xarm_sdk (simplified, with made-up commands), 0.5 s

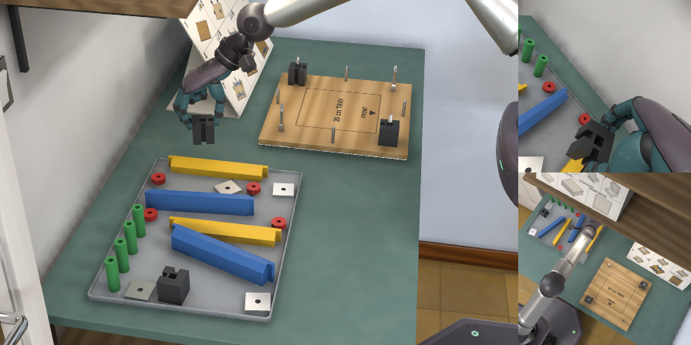R 752 -2 951, 1 0 -100, 95 30 1, 38, tips 15 20 124, 24 73 126, 7 73 125, -9 41 58, -21 40 53. Base. Camera 394 1309 1755, 15 -81 -57, -98 -18 0
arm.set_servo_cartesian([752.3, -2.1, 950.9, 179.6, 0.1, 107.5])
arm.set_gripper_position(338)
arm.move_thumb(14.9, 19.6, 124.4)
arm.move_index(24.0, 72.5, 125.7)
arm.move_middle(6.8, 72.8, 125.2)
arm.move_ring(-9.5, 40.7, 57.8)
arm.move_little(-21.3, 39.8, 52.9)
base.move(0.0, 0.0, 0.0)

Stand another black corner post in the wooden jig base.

arm.set_servo_cartesian([663.9, -99.9, 959.0, 180.1, 0.0, 83.8])
arm.set_gripper_position(205)
arm.move_thumb(17.9, 48.7, 116.3)
arm.move_index(21.7, 56.1, 121.8)
arm.move_middle(6.1, 58.2, 120.3)
arm.move_ring(-10.1, 42.4, 55.9)
arm.move_little(-21.6, 41.7, 50.4)
base.move(-0.2, -0.2, 0.0)
